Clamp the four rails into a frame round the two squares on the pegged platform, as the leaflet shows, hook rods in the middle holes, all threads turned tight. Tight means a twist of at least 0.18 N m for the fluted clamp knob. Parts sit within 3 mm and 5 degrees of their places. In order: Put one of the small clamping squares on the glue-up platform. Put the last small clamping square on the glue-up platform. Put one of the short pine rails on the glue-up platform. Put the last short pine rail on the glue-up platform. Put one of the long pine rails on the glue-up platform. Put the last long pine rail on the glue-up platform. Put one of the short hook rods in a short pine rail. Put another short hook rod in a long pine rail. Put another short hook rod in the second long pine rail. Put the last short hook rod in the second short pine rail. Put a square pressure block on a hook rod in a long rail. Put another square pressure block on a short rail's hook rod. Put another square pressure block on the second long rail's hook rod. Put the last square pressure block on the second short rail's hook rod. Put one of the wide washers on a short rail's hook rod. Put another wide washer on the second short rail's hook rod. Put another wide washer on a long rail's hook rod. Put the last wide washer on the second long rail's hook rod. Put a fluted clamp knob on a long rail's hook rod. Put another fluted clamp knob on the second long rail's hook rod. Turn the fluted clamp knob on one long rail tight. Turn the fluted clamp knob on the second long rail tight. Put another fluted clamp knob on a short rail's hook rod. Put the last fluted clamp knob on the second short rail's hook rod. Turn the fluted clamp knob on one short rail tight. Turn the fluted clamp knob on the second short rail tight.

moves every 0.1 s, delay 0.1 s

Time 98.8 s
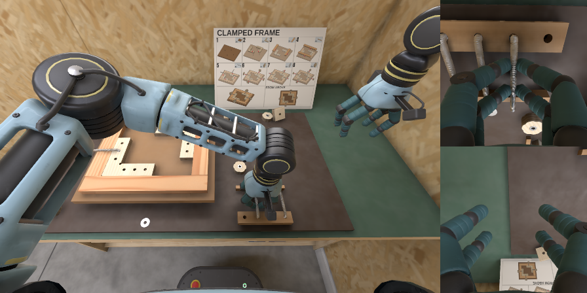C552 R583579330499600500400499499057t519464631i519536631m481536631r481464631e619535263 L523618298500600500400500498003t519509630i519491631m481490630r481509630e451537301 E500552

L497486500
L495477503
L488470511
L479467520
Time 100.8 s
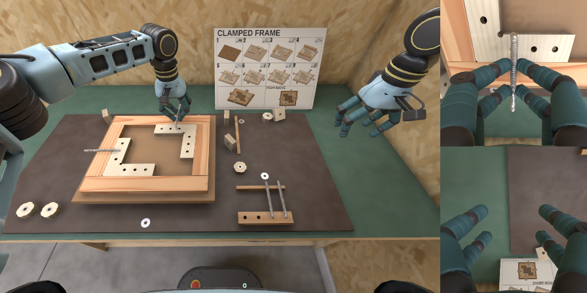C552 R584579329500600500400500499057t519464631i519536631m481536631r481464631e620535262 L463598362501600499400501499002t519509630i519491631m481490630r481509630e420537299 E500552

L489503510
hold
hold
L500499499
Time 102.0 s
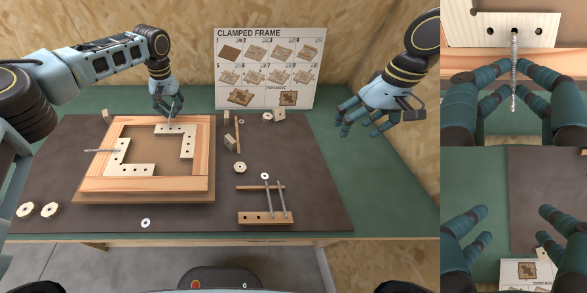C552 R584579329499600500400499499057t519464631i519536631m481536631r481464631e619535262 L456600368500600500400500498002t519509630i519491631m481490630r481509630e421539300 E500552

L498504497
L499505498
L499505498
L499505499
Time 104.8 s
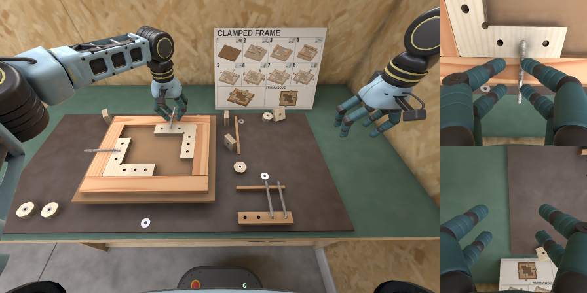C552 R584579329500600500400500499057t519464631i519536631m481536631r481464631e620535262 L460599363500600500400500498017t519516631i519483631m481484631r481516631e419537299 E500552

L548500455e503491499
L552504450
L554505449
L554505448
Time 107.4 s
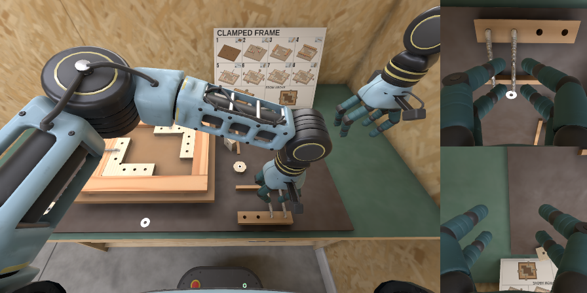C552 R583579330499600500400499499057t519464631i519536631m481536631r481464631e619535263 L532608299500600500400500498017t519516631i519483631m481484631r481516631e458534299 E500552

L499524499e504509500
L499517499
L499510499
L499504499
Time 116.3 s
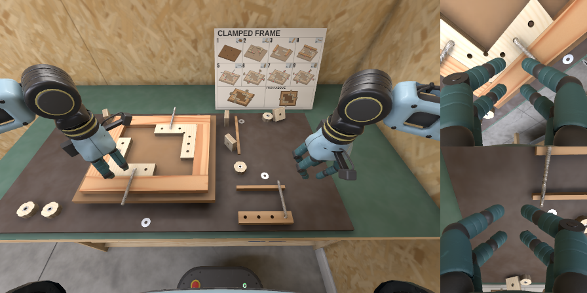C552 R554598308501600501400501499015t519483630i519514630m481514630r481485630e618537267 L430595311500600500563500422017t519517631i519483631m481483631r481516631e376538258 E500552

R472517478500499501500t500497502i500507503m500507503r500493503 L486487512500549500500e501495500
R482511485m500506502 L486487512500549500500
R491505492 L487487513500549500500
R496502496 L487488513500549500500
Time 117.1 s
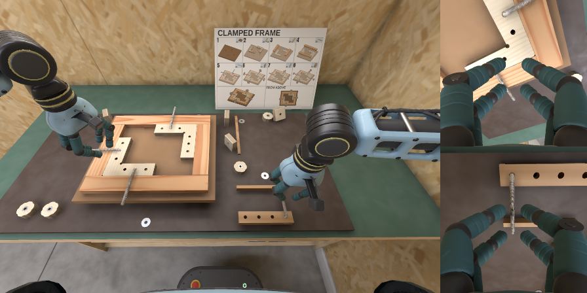C552 R542605299500600500400500498016t519484631i519516631m481516631r481484631e613536275 L420586320500600499450500413017t519517631i519483631m481483631r481516631e376536258 E500552

L487488512501549500500
L487487512501548501500
L488488511500545501500
L489490510500540501500
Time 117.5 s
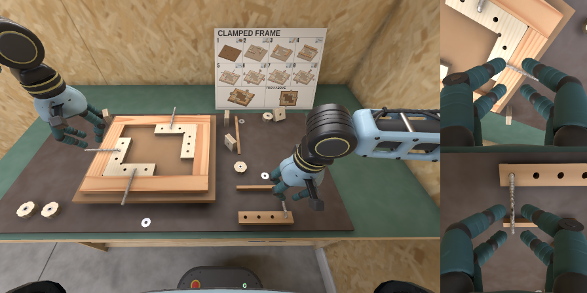C552 R542605299500600500400500498016t519484631i519516631m481516631r481484631e613536275 L415582325500600500410500457017t519517631i519483631m481483631r481516631e377535259 E500552

L492492507500530500500
L495495504500520500500
hold
hold
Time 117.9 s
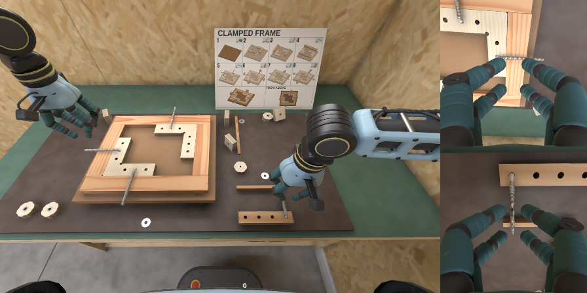C552 R542605299500600500400500498016t519484631i519516631m481516631r481484631e613536275 L412579328500600499400500496017t519517631i519483631m481483631r481516631e378535260 E500552

L500499499501501500500
hold
hold
hold
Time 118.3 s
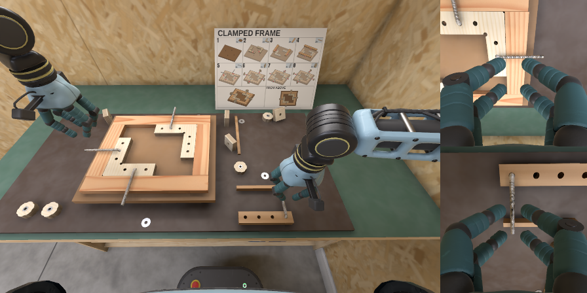C552 R542605299500600500400500498016t519484631i519516631m481516631r481484631e613536275 L411579328500600500400500499017t519517631i519483631m481483631r481516631e378535260 E500552

hold
R501500499 L501499499
R502500499 L502499499
hold
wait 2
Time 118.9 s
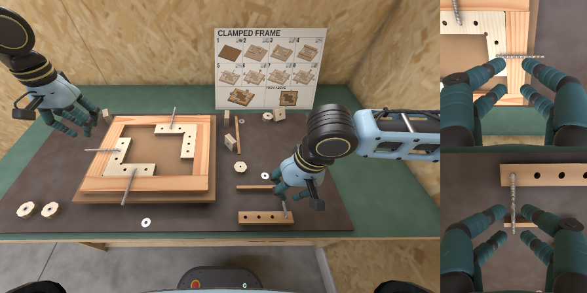C552 R542605299500600500400500498016t519484631i519516631m481516631r481484631e613537274 L412579328500600500400500499017t519517631i519483631m481483631r481516631e378535261 E500552

hold
R501504499
R501509498
R501518498
R501525497499500500500
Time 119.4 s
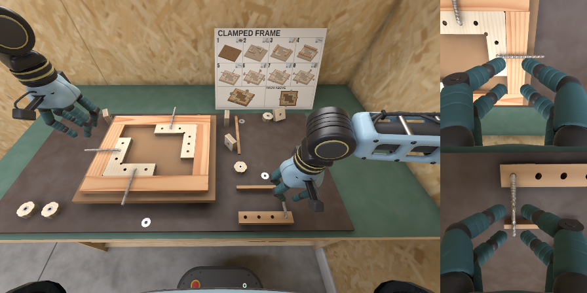C552 R542607299500600500400500498016t519484631i519516631m481516631r481484631e613537275 L412579328500600500400500499017t519517631i519483631m481483631r481516631e378535261 E500552

R501527498
R501525498
R501517498
R501511498
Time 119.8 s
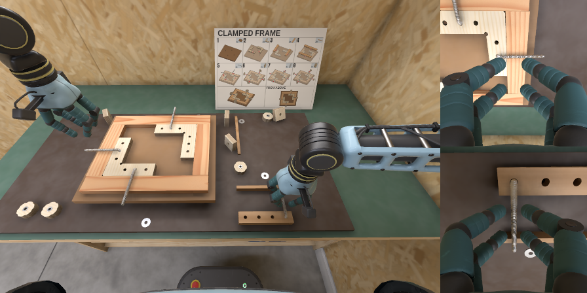C552 R542617299500600499400500498016t519484631i519516631m481516631r481484631e613541276 L412579328500600500400500499017t519517631i519483631m481483631r481516631e378535260 E500552

hold
hold
hold
Rt500505500i500495500m500496500r500505500
hold
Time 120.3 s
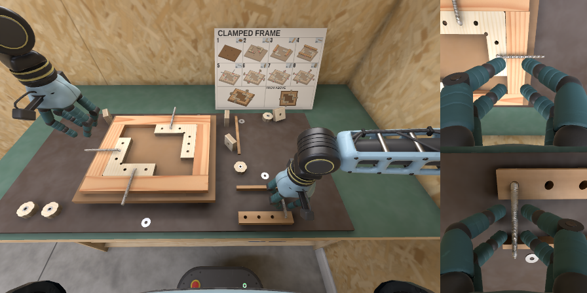C552 R543618298500600499400500498016t519484631i519516631m481516631r481484631e613542277 L412579328500600500400500499017t519517631i519483631m481483631r481516631e378535260 E500552

Rt500505500i500495500m500496500r500505500
Rt500505500i500495500m500496500r500505500
Rt500505500i500495500m500496500r500505500
Rt499500500i500499500m500496500r500505500
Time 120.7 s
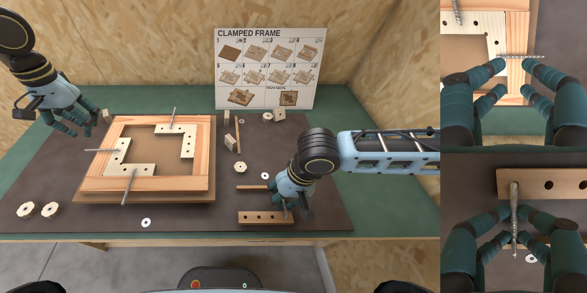C552 R543618298500600499400500498005t519490631i519511632m481512631r481489631e613542277 L412579328500600500400500499017t519517631i519483631m481483631r481516631e378535261 E500552

Rt500502499i500495498m500497499r500503499
Rt500506497i500489495m500491496r500509496
Rt500511495i500483492m500486493r500514492
Rt500511495i500482492m500485493r500516492
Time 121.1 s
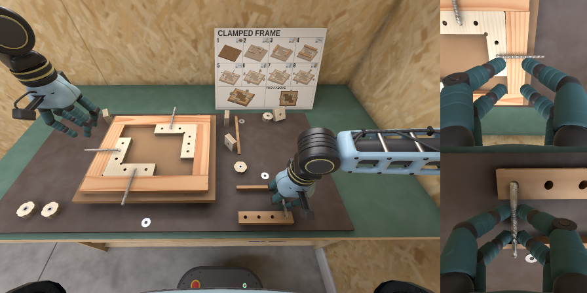C552 R543618298500600499400500498004t519491631i519510631m481511631r481491631e613542277 L412579328500600500400500499017t519517631i519483631m481483631r481516631e378535261 E500552

Ri500483492
R500498499
R500494499
R499486500500501500500
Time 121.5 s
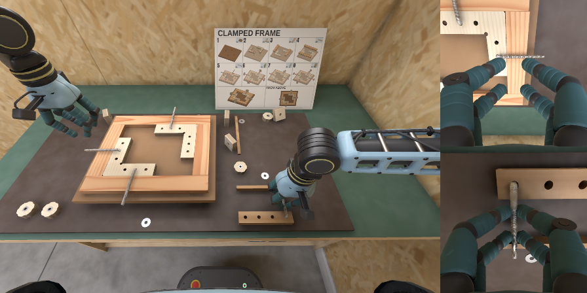C552 R542618298500600499400500498003t519491631i519510631m481510631r481491631e613542277 L412579328500600500400500499017t519517631i519483631m481483631r481516631e378535260 E500552

R497477502500504499500e497488502
R489469508500510499500e491483509
R479464516501518500500e482480517
R466465525500527500500e471480528
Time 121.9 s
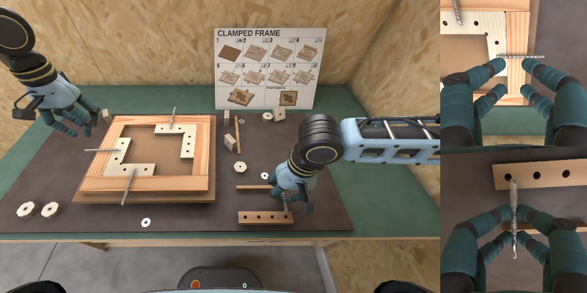C552 R540610300501600500400501506003t519491631i519510631m481510631r481491631e611538277 L412579328500600500400500499017t519517631i519483631m481483631r481516631e378535261 E500552

R455469532500536500500e460480535
R448475537500542500500e450483538
R445479540501545500500e445486535
R443485541502546501500e442490531
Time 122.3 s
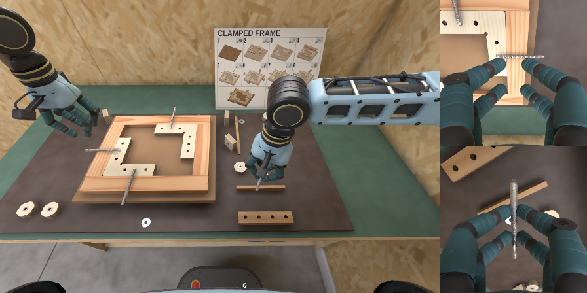C552 R525599312501600499412502548003t519491631i519510631m481510631r481491631e598531288 L412579328500600500400500499017t519517631i519483631m481483631r481516631e378535260 E500552

R443490541502546501500e440495527
R443497542502547501500e437499523
R445502541501546501500e436504518
R450507538502543501500
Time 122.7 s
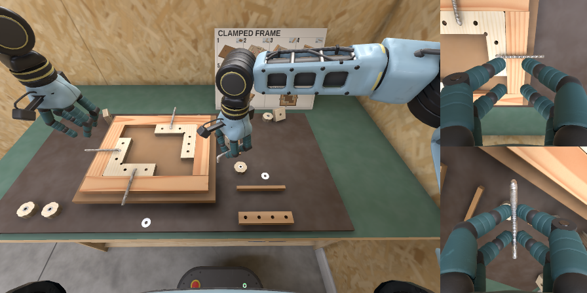C552 R504596327501600499452501588003t519491631i519510631m481510631r481491631e577529299 L412579328500600500400500499017t519517631i519483631m481483631r481516631e378535260 E500552

R456508533502537501500
R468507525502528501500
R479506516502519501500
R491504508
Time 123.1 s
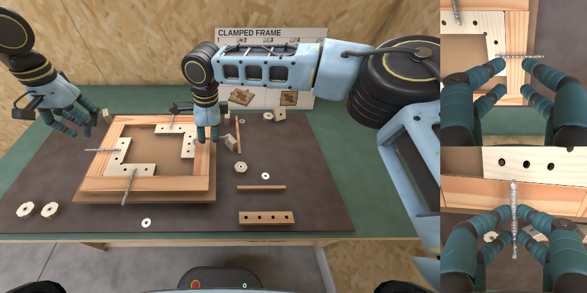C552 R489598338501600499493501600003t519491631i519510631m481510631r481491631e557532302 L412579328500600500400500499017t519517631i519483631m481483631r481516631e378534260 E500552

hold
R501500501501501500500
hold
hold
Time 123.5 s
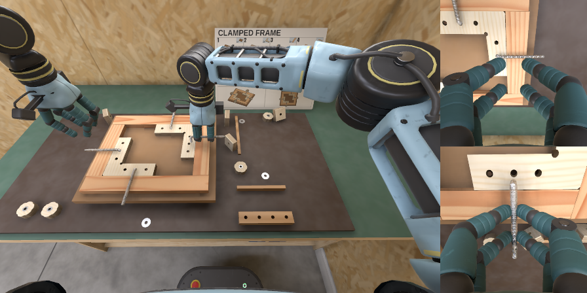C552 R487599339500600500499500600003t519491631i519510631m481510631r481491631e554533302 L412579328500600500400500499017t519517631i519483631m481483631r481516631e378534260 E500552

hold
R500500499
R498501499500500501500
R496502498
R496502498
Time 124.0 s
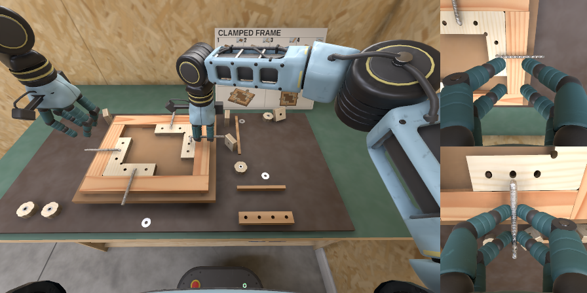C552 R487600339500600500499500600003t519491631i519510631m481510631r481491631e553533302 L412579328500600500400500499017t519517631i519483631m481483631r481516631e378535260 E500552

R497502499
R498503499
R500504499
R501504499
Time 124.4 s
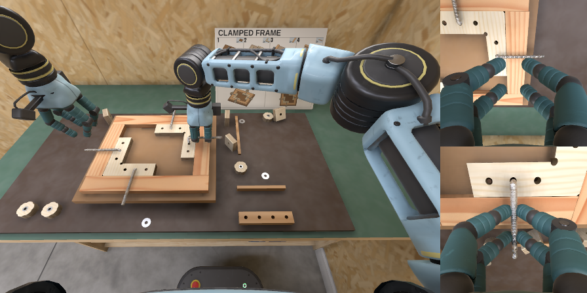C552 R485601339500600500499500600003t519491631i519510631m481510631r481491631e552534302 L412579328500600500400500499017t519517631i519483631m481483631r481516631e378535260 E500552

R501505499
R501506499
R501506499
R501506499
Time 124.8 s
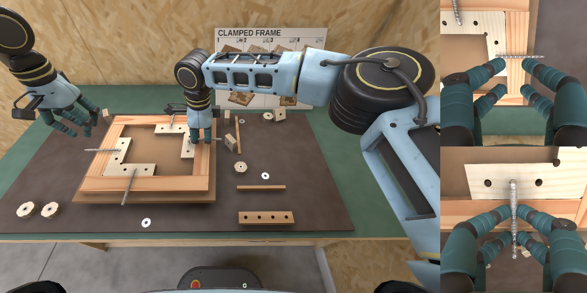C552 R485603339500600500499500600003t519491631i519510631m481510631r481491631e551535302 L412579328500600500400500499017t519517631i519483631m481483631r481516631e378535260 E500552

R501505499
R501504498t500507497i500487494m500489495r500511495
Rt500502499i500496498m500496498r500504498
R501499499t500499500i500501500m500501500r500499500
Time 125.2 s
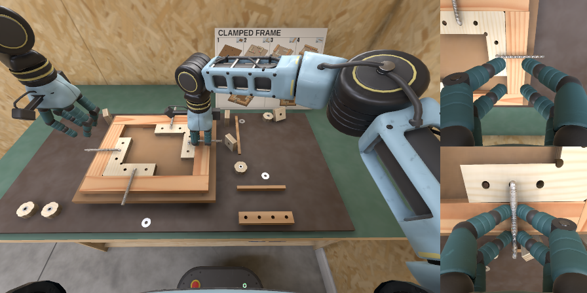C552 R485605339500600500499500600003t519491631i519510631m481510631r481491631e551536302 L412579328500600500400500499017t519517631i519483631m481483631r481516631e378535260 E500552

Rt500497500i500503500m500503500r500497500
R501498499t500495500i500505500m500505500r500495500
Rt500494500i500506500m500506500r500493500
Ri500504500m500503500r500495500
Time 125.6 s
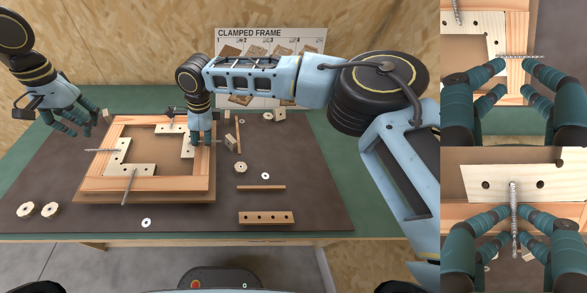C552 R485605339500600500499500600008t519489631i519512632m481513631r481489631e551536302 L412579328500600500400500499017t519517631i519483631m481483631r481516631e378535260 E500552

hold
hold
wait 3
R502499498
hold
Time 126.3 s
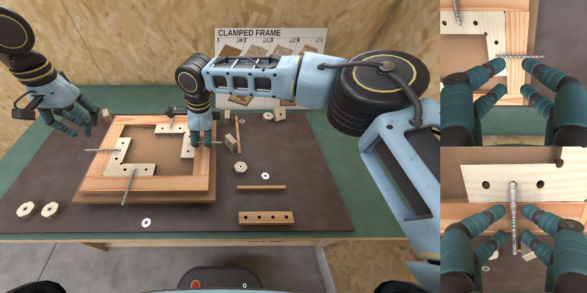C552 R485605339500600500499500600017t519483631i519517632m481516631r481484631e551536302 L412579328500600500400500499017t519517631i519483631m481483631r481516631e378535260 E500552

hold
hold
R502497499 L507500500500499501500t500506500i500494500m500494500r500506500
R503495499500499500500 L514502502500497501500t500507500i500493500m500493500r500507500e505493508
R510491498500496500500 L527506504500494500500
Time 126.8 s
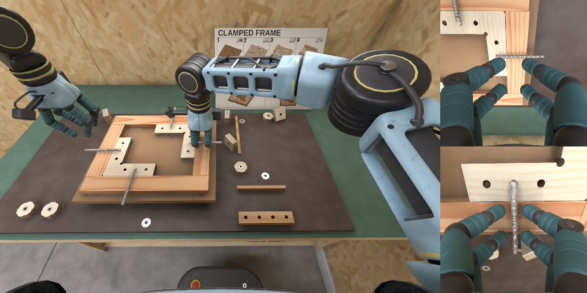C552 R485604339500600500499500600017t519483631i519517632m481516631r481484631e552536302 L413579328500600500400500499019t519518631i519482631m481483631r481517631e378534261 E500552

R520488497500492500500e517490499 L540508507500491500500
R535485496500485500500e532487498 L553512510500488500500
R548483494500479500500e545486495 L563513512500485500500
R559483493500474500500e556489491 L568515512500484500500
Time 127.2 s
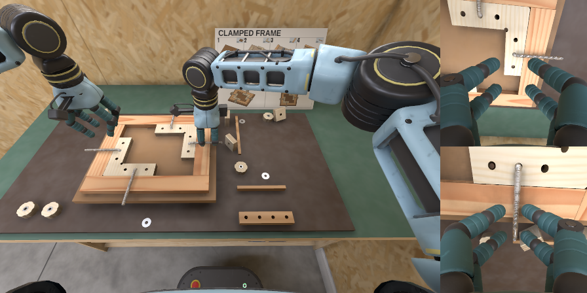C552 R491601339500600500490500599017t519483631i519517632m481516631r481484631e558533302 L425582331499600500401499489031t519524631i519477631m481477631r481523631e383531268 E500552

R566483492500471500500e559492487 L570515512501483499500
R569484492499469500500e560495482 L569515512501484499500
R570484492499469499500 L569515513501484499500
R570485492499468499500 L569516513501484499500
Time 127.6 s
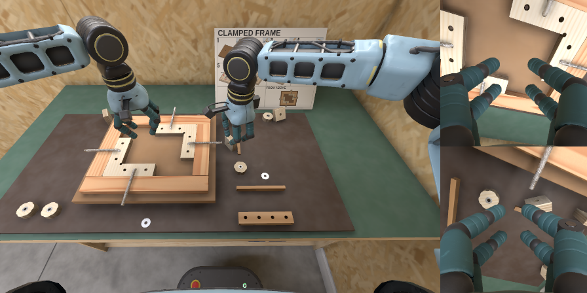C552 R512595337499600501457499590017t519483631i519517632m481516631r481484631e579529298 L448588336499600499405499469031t519524631i519476631m481476631r481523631e395528282 E500552

R570484492500468499500 L570516513501483499500e555501534
R570484492500468499500 L569516513501483499500e558503530
R570484491500469499500 L569516513501484499500e562506526
R569485491499469499500 L568516513501484499500e563511521
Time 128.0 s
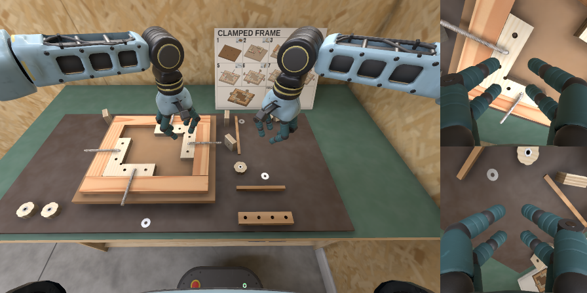C552 R537590334499600501426499567017t519483631i519517632m481516631r481484631e599530287 L472594341499600499413499451031t519524631i519476631m481476631r481523631e413528294 E500552

R569485492499468499500 L567515513501484499500e565515516
R569485492499468499500 L561514511501485499500e562517511
R568484492500469499500 L553512509501487499500e556516505
R561485492500472498500 L539509506501491499500
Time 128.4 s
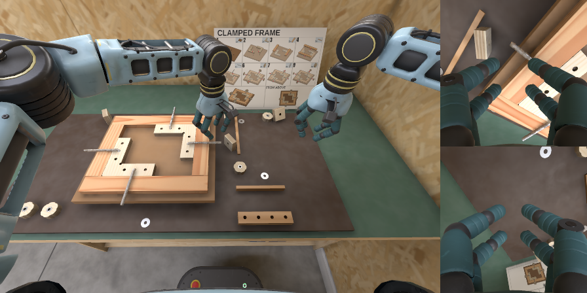C552 R561584332498600500406498535017t519483631i519517632m481516631r481484631e612533274 L495599347499600499424498435031t519524631i519476631m481476631r481523631e436532301 E500552

R552487493500476498500 L525505504501494499500
R538490495500482498500 L511502502
R525494497500488499500 L503501501
R513497498
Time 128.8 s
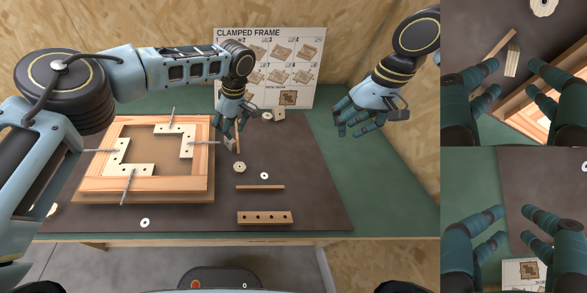C552 R580580330499600500400499505017t519483631i519517632m481516631r481483631e618536264 L506602349499600499430499428031t519524631i519476631m481476631r481523631e447535301 E500552

L499500499501500500500
L499499499
hold
R499499499
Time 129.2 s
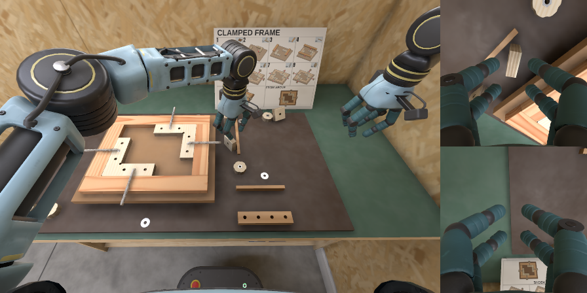C552 R584579330499600500400499499017t519483631i519517632m481516631r481484631e619537262 L507602349500600500430499428031t519524631i519476631m481476631r481523631e448536301 E500552

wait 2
R498499499 L498499499
R497498499500499500500 L497499499
hold
R497499499
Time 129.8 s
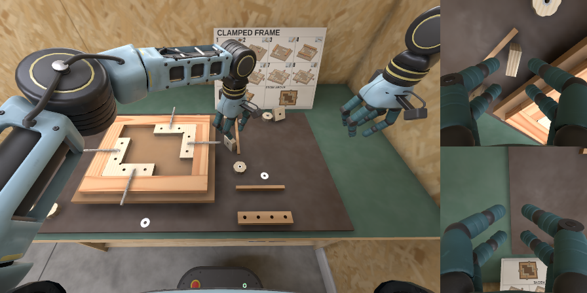C552 R584579330499600500400499499017t519483631i519517632m481516631r481484631e619536263 L506602349499600500430499428031t519524631i519476631m481476631r481523631e447535301 E500552

hold
hold
R499499499
L499501499
L499505499
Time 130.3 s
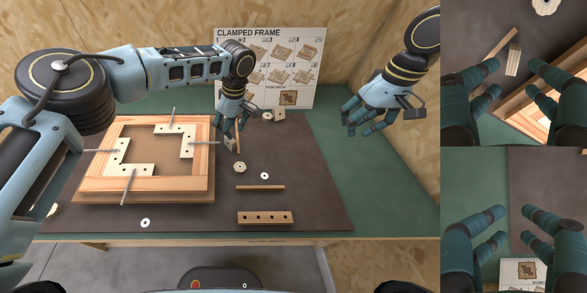C552 R584579330499600500400499499017t519483631i519517632m481516631r481484631e619536263 L506602349499600500430499428031t519524631i519476631m481476631r481523631e447535301 E500552

L499511499
L499519499500499500500
L499525499
L498526499
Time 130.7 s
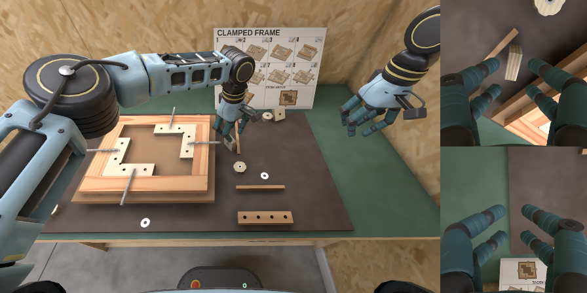C552 R584579330499600500400499499017t519483631i519517632m481516631r481484631e619536263 L506605349499600500431499428031t519524631i519476631m481476631r481523631e448537301 E500552

L498522499
L499515499501500499500
L499508498
hold
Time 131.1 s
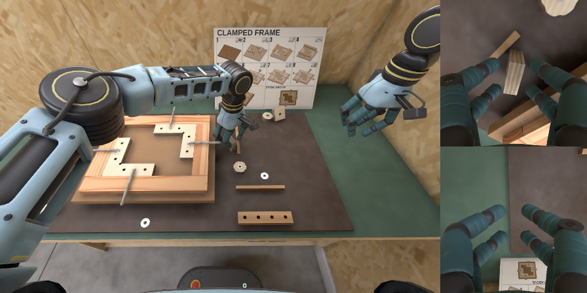C552 R584579330499600500400499499017t519483631i519517632m481516631r481484631e619536263 L506614349500600500431500428031t519524631i519476631m481476631r481523631e448542302 E500552

L499500499
hold
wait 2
Lt500490500i500510500m500510500r500491500
Lt500497499i500505499m500505499r500497499
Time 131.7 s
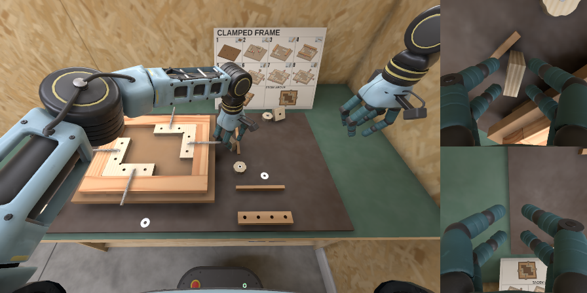C552 R584579330499600500400499499017t519483631i519517632m481516631r481483631e619536263 L506614349500600500431500428031t519524631i519476631m481477631r481523631e448542302 E500552

Lt500497500i500503500m500503500r500498500
Lt500495500i500506500m500506500r500496500
Lt500496500i500505500m500505500r500496501
Lt500495500i500505500m500505500
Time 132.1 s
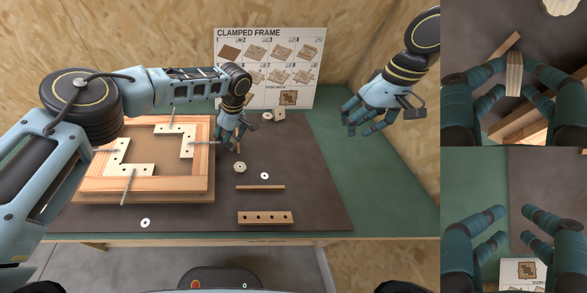C552 R584579330499600500400499499017t519483631i519517632m481516631r481484631e619536263 L506614349500600500431500428017t519517631i519483631m481483631r481518631e448542302 E500552

Lt500499500i500501500m500501500
Lt500494498i500508497m500508497r500493497
Lt500490496i500516494m500515494r500486494
Lt500486494i500521490m500521490r500481491
hold
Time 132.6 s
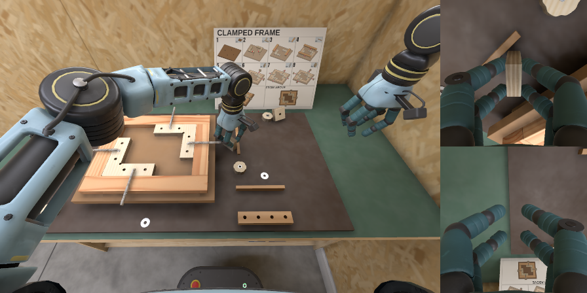C552 R584579330499600500400499499017t519483631i519517632m481516631r481484631e619536263 L506614349500600500431500428013t519515631i519485631m481486631r481515631e448542302 E500552

L499496499t500488495
L499491499m500519491
L499481499e502489499
L497471499500499500500
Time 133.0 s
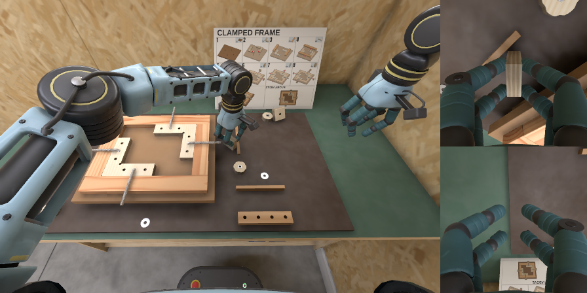C552 R584579330499600500400499499017t519483631i519517632m481516631r481484631e619536263 L506613349500600500431500428012t519514631i519486631m481486631r481515631e448542302 E500552

L493460499500498500500
L484456501500495500500
L470456503499489500500
L456462506499483500500e468479496
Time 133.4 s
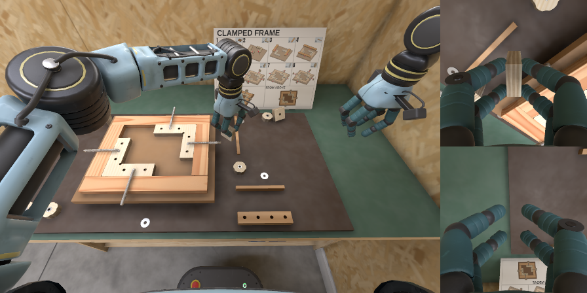C552 R584579330499600500400499499017t519483631i519517632m481516631r481484631e619536263 L503599350500600501434500425012t519514631i519486631m481486631r481515631e445535301 E500552

L442468508500478500500e459479494
L432475510500474500500e454483492
L427480510500472500500e453489490
L425486511499471500500e456493488
